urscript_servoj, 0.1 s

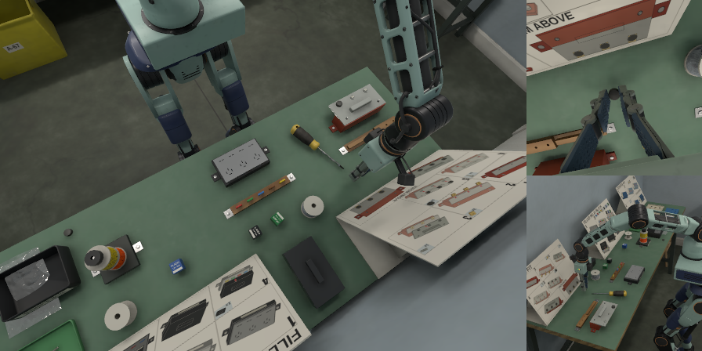R joints -44 65 -33 74 39 52 2, 583 253 54, 1 0 -100, 0 -100 0, 18. Torso joints 373. Base. Camera 631 -132 701, -26 21 -94, 52 85 5
servoj([-0.7668, 1.1272, -0.5840, 1.2975, 0.6836, 0.9004, 0.0315])
rq_move(221)
set_torso([0.373])
set_base([0.000, 0.000, 0.0000])

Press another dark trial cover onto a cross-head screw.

servoj([-0.8376, 1.0419, -0.6266, 1.3646, 0.6720, 0.9401, 0.0551])
rq_move(238)
